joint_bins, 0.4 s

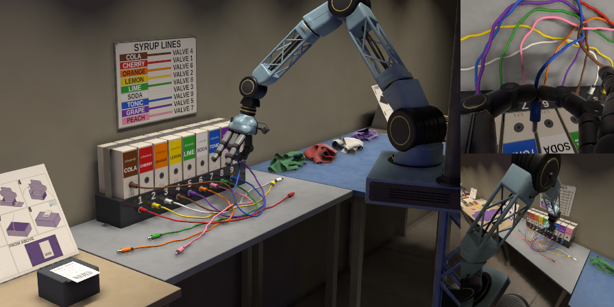R joints 43 38 29 104 -8 36 -88, 716 -186 169, 17 18 -97, 25 94 22, 0, tips 0 -13 158, 30 99 174, 0 9 160, -30 106 172. Torso joints 583. Base. Camera -78 2043 781, 34 -91 -24, -94 -35 0

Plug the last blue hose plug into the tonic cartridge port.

126 140 121 117 126 125 132 0 128 125 130 128 129 127 128 133 132 128 128 128 128 128 128 128
